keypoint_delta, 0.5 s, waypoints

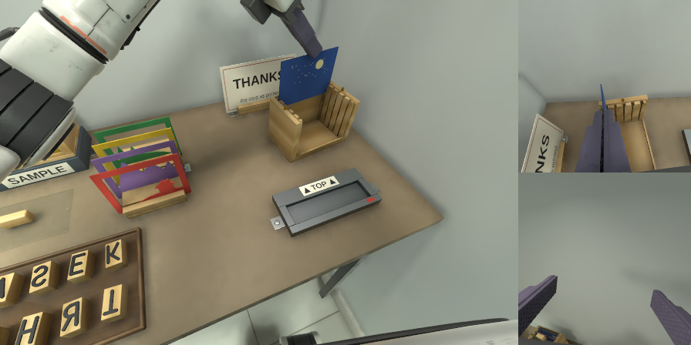R -11 -222 459, -72 37 58, 69 36 63, 128. L 101 187 460, 60 73 32, 47 0 -88, 1. Camera 387, 0 77 64, 100 0 0

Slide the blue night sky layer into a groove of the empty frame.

R500500500 L500567501497500503502500495
